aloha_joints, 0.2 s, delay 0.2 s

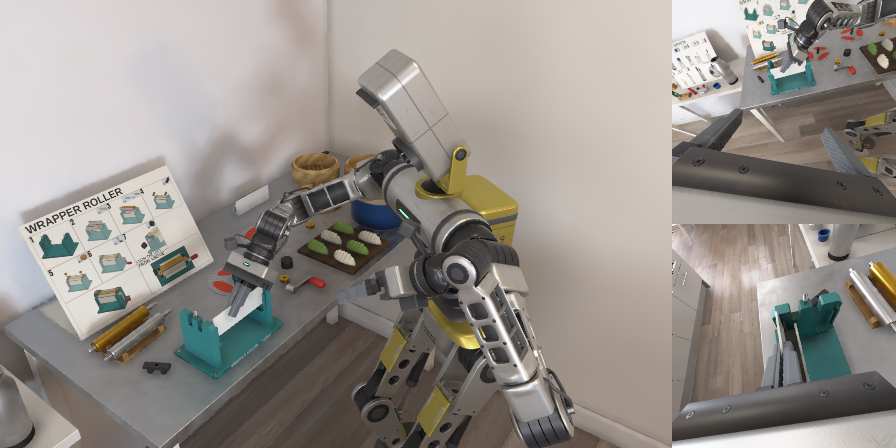R joints 55 31 -55 113 -138 75 32, 514 -41 982, 59 39 -71, 55 -83 0, 2. L joints 22 64 33 136 -67 93 -26, 309 240 1173, 49 -63 -60, -87 -30 -40, 110. Torso joints 409. Base. Camera 636 972 1794, -30 -81 -51, -94 35 -1
[0.385, 1.109, 0.572, 2.381, -1.172, 1.624, -0.456, 1.00, 0.963, 0.545, -0.963, 1.971, -2.401, 1.314, 0.562, 0.02, 0.409, 0.000, 0.000, 0.000]

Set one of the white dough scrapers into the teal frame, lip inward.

[0.385, 1.109, 0.573, 2.381, -1.172, 1.624, -0.456, 1.00, 0.944, 0.547, -0.972, 1.967, -2.421, 1.295, 0.562, 0.00, 0.409, 0.000, 0.000, 0.000]
